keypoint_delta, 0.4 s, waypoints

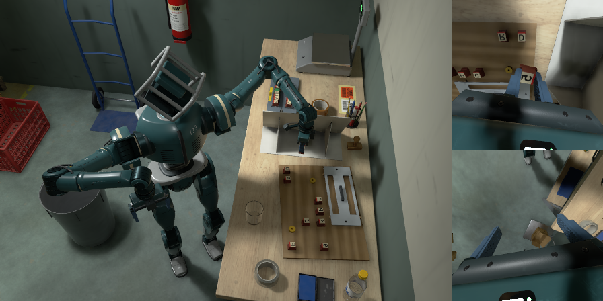R -300 1214 745, 0 100 0, 90 0 44, 110. L 318 1380 1187, 0 100 0, 25 0 97, 25. Base. Camera 1560, -2 76 65, 100 3 0

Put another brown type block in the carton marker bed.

R500500500 L533364577487500478514500525
